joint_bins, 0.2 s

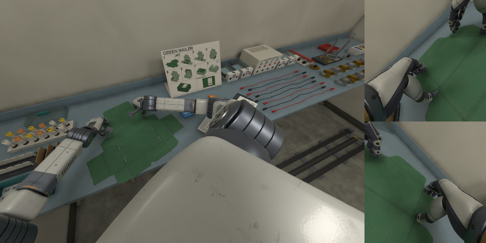R joints 22 48 -35 94 12 -50 54, 614 -360 26, 24 -5 -97, 95 -21 25, 69, tips 16 5 124, 21 89 125, 4 89 125, -12 90 122, -28 92 108. L joints 65 -3 -91 48 45 -26 32, 673 -153 24, 18 -15 -97, -74 63 -24, 68, tips 11 -6 124, 21 -89 125, 4 -89 125, -12 -90 122, -27 -90 109. Torso joints 730. Base. Head -56 53. Camera 91 -61 633, 33 -50 -80, -83 -56 0

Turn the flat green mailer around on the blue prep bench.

104 143 133 157 116 120 149 197 128 128 128 128 128 128 128 128 128 128 128 128 128 128 128 123 132 130 145 108 119 143 194 130 130 128 128 128 128 128 128 128 128 128 128 128 128 128 129 128 128 128 128 128
